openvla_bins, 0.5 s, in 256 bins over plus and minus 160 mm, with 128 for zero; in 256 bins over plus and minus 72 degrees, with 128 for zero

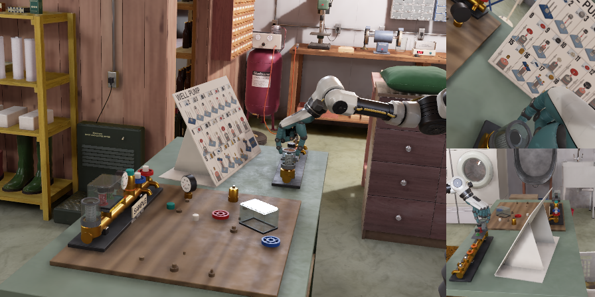R 204 7 1754, -5 96 28, -95 -13 29, 21, tips 15 23 124, 16 72 125, 6 45 63, -10 43 56, -22 42 51. Base. Camera 1482, 4 -96 -28

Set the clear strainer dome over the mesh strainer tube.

127 128 128 123 226 157 15 128 128 128 128 128 128 128 128 128 128 128 128 128 128 128 128 128 128
